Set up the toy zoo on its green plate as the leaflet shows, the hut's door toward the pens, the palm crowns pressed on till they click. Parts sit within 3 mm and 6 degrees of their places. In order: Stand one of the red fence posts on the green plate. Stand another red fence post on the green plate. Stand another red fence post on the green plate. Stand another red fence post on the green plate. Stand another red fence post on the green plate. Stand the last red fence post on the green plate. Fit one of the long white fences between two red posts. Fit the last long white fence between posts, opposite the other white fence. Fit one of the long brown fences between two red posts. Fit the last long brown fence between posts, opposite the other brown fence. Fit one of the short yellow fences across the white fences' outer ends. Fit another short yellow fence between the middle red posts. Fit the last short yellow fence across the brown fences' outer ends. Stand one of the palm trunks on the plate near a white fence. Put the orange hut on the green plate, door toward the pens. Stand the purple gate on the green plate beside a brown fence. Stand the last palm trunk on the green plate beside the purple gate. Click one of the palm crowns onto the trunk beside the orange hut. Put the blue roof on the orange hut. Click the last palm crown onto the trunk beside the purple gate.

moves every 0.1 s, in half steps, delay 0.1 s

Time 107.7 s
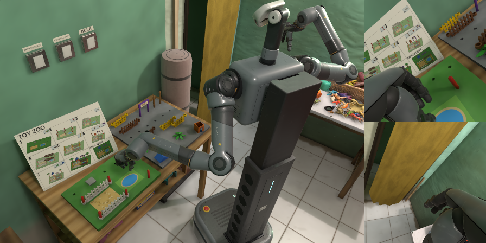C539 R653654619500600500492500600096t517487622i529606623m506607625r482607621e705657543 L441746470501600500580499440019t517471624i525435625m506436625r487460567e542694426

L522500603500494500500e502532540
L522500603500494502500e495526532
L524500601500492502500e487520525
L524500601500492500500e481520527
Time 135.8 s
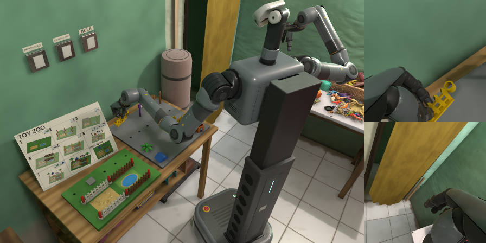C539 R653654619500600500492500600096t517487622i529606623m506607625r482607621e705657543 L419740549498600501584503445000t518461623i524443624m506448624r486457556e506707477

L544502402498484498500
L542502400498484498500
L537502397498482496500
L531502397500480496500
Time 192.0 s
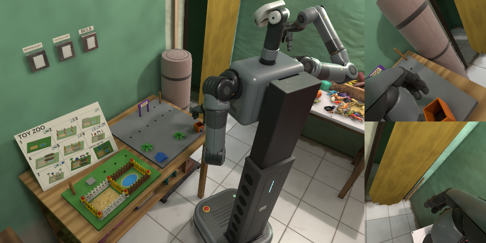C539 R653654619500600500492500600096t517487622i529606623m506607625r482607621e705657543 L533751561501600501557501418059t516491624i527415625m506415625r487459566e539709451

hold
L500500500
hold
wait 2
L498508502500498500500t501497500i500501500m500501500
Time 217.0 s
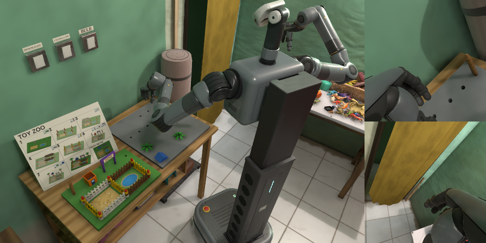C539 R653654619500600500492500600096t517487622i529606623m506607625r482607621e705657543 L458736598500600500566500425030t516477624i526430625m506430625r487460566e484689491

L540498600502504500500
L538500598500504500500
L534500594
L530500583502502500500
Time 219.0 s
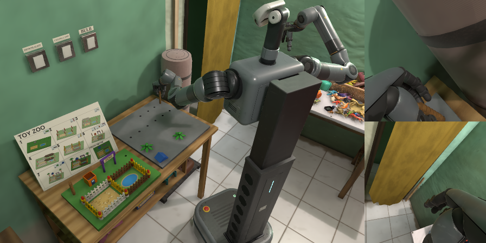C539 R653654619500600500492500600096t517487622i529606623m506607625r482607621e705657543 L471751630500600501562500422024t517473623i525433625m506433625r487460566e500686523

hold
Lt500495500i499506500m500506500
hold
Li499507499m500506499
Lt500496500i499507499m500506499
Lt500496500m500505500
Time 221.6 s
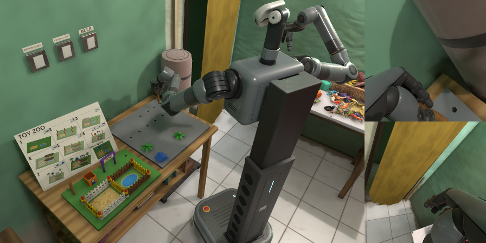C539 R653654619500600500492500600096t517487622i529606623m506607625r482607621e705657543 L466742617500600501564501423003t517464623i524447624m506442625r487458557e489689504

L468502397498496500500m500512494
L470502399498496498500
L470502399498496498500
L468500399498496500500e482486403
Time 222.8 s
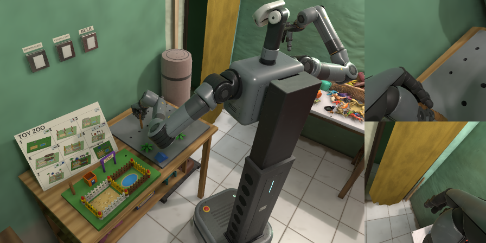C539 R653654619500600500492500600096t517487622i529606623m506607625r482607621e705657543 L445742550499600501571501429003t517464623i524447624m506442625r486458556e484678444

L468500401498496500500t500483494i500505498e513446433
L468500399500496500500t500489496i500502499m500510495e519446435
L470500399500496500500t500488496e525452441
L470500399498496500500e526454447
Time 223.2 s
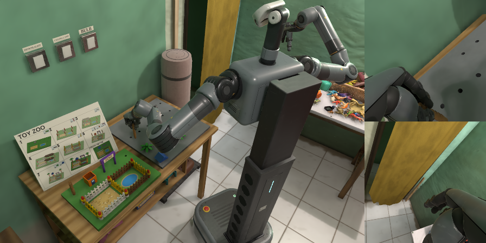C539 R653654619500600500492500600096t517487622i529606623m506607625r482607621e705657543 L438742528499600501573501431003t517465623i524447624m506442625r486458556e488666429

L470502405498496500500t500486495i500503499m500511495e524456455
L472500413t501484494i500504498m500512494
L477502431500496500500t501483494i500505498
L486506455
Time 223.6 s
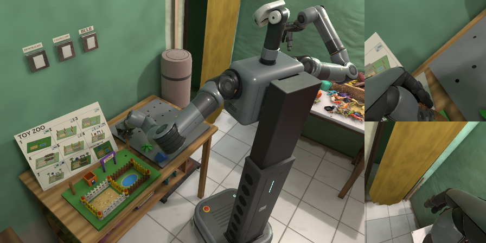C539 R653654619500600500492500600096t517487622i529606623m506607625r482607621e705657543 L431742508499600500574501433003t517464623i524447623m506442625r486458556e493658421

L493506478t500486495i500503499
Lt500489497i500502500m500510495
hold
L500500500
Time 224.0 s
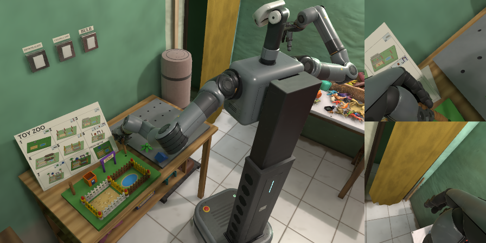C539 R653654619500600500492500600096t517487622i529606623m506607625r482607621e705657543 L430743504499600500575501434004t517465623i524447624m506442625r486458556e493657420

Lt500488496i500502499
L500504500498500502500
L500514500498500504500
L502520502500500506500
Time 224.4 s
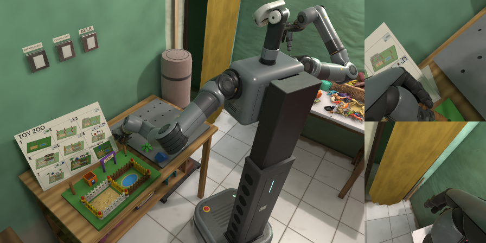C539 R653654619500600500492500600096t517487622i529606623m506607625r482607621e705657543 L430744504498600500575501434003t517465623i524447624m506442625r486458556e494659420

L502524502
L502522500500500502500
L502522498
L500518502
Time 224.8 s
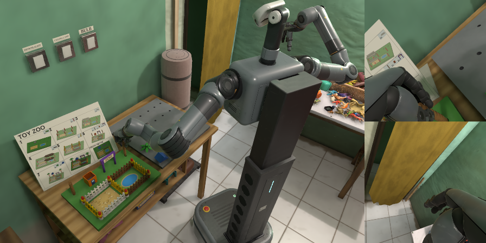C539 R653654619500600500492500600096t517487622i529606623m506607625r482607621e705657543 L430749504496600499575503434003t517465623i524447624m506442625r486458556e496664421

L500516502
L500512500
L500504500500500502500
Lt500488496m500511494
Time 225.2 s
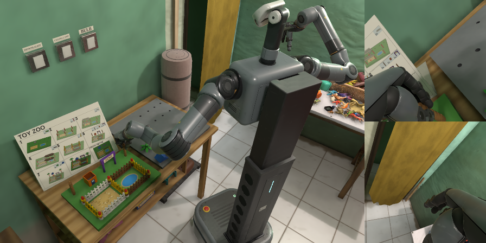C539 R653654619500600500492500600096t517487622i529606623m506607625r482607621e705657543 L430752504495600500575503434003t517465623i524447624m506442625r486458556e496667421

Lt500486495i500503499m500512494
Lt500488496i500502499m500511494
Lt500494498i500501499m500506497
Lt500500501i500499500m500500501
Lt500501500m500499500
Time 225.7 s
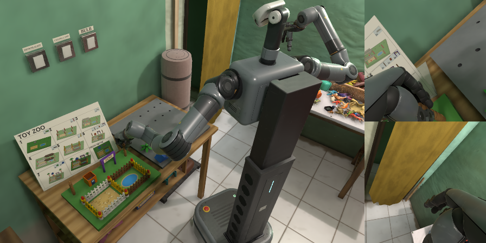C539 R653654619500600500492500600096t517487622i529606623m506607625r482607621e705657543 L430752504495600499575504434004t517465623i524447623m506442625r486458556e497667421

Lt500501500i500498501m500498500
Lt500502499i500497500m500498499
L500502500t500503500i500497500m500498500
Lt500509500i501489501m500492500r500501504
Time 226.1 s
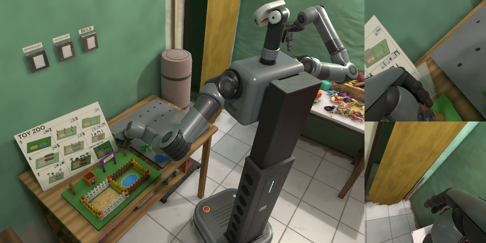C539 R653654619500600500492500600096t517487622i529606623m506607625r482607621e705657543 L430752504495600499575503434009t517467623i524445624m506439625r486458556e497667421

Lt500511500i501485501m500489500r500502506
Lt500508500r500502507
Lr500501506
Li500497500m500499500r500500504
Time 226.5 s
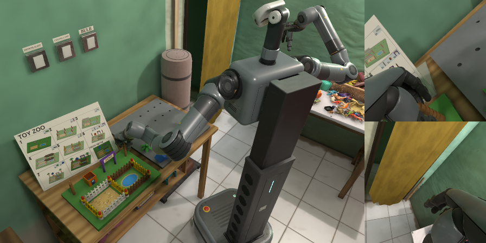C539 R653654619500600500492500600096t517487622i529606623m506607625r482607621e705657543 L430752504495600499575503434031t517477624i526430625m506429625r487460563e497667421

hold
Lr500500501
Lr500500501
L500492500
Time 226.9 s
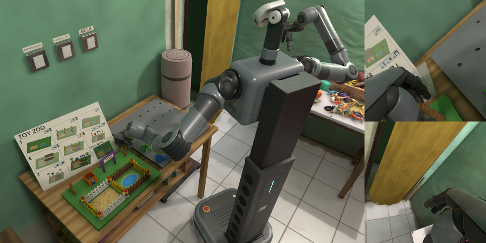C539 R653654619500600500492500600096t517487622i529606623m506607625r482607621e705657543 L430752504495600499575503434033t517478624i526428625m506428625r487460566e497667421

L500482500
L502460500
L504436502500498500500
L523434515500492498500e499462486
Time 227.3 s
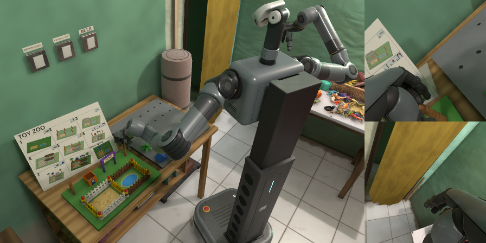C539 R653654619500600500492500600096t517487622i529606623m506607625r482607621e705657543 L430746504495600500575504434033t517478624i526428625m506428625r487460567e496661419

L555452534500482496500e512500491
L578476547502474496500e522538499
L586490554502472496500e522558509
L582510550500472496500e517566521
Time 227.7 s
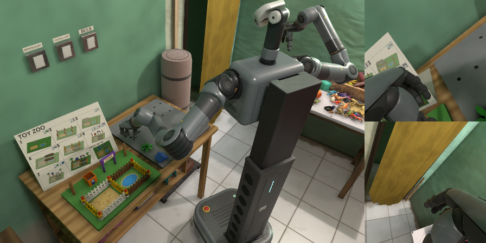C539 R653654619500600500492500600096t517487622i529606623m506607625r482607621e705657543 L445736513498600500586502449033t517478624i526428625m506428625r487460567e500667419

L572536545500476496500e517570531
L553560532502484498500e517562531
L525576515500492498500
L506570504
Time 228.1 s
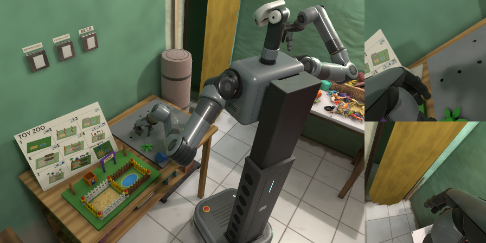C539 R653654619500600500492500600096t517487622i529606623m506607625r482607621e705657543 L457746520499600500592501460033t517478624i526428625m506428625r487460567e504680425

L500548500
L500526498
L500510498
hold
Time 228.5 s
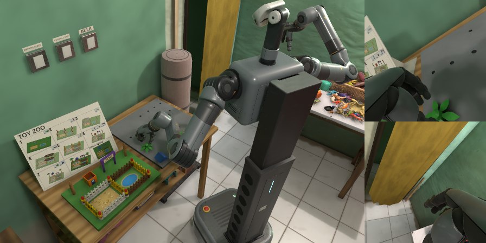C539 R653654619500600500492500600096t517487622i529606623m506607625r482607621e705657543 L457755520500600500592500460033t517478624i526428625m506428625r487460567e505683427

L500500500
hold
L500502500502500500500t500498500i500501500m500501500
L500510502t500493499i500503500m500504499r500500499
L500520502t500498500i500501500m500501500r500501500
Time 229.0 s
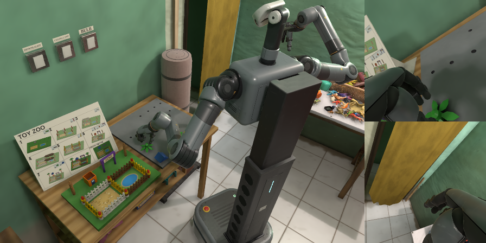C539 R653654619500600500492500600096t517487622i529606623m506607625r482607621e705657543 L457755520500600501592501460032t517477624i526429625m506429625r487460567e505684427

L500528502500498500500t501493499i500504499m500504499r500500499
L500528500t500502500i500501500m500500501r500500501
L500522502
L500514500m500499500
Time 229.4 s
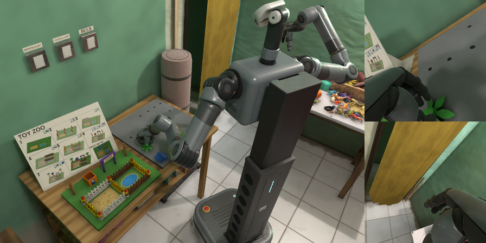C539 R653654619500600500492500600096t517487622i529606623m506607625r482607621e705657543 L457761521500600501592500461025t517473623i525432624m506432625r487460567e507687429

hold
hold
hold
Lt500496500i500505500m500505500
hold
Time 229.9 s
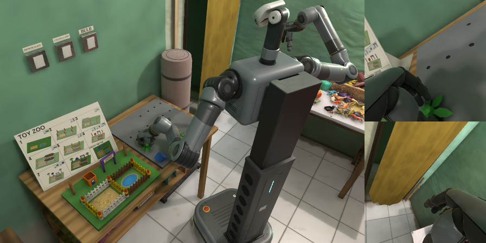C539 R653654619500600500492500600096t517487622i529606623m506607625r482607621e705657543 L457762521500600501592501461028t517476623i525431625m506431624r487460567e507687429

Lt500496500i500505500
Lt500497500i500505500m500505500
Lt500497500i500505500
Lt500497500i499505500m500505500
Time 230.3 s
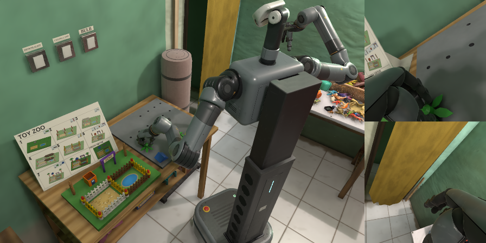C539 R653654619500600500492500600096t517487622i529606623m506607625r482607621e705657543 L457762521500600501592501461015t517470623i525439625m506439624r487460567e507687429

Lt500497500i499505500m500505500
Lt500501500i499506500m500505500
Lt500495499i500503499m500502499r500500499
Lt502481494i499508496m500507496r500500497
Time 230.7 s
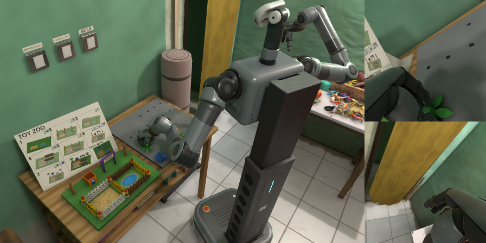C539 R653654619500600500492500600096t517487622i529606623m506607625r482607621e705657543 L457762521500600501592501461012t517471624i524443625m506442625r487460567e507687429

Lt504469488i499512494m500511493
Lt504468486i499515493m500514492r500500497
Li499516493m500515492r500500497
Lr500500497
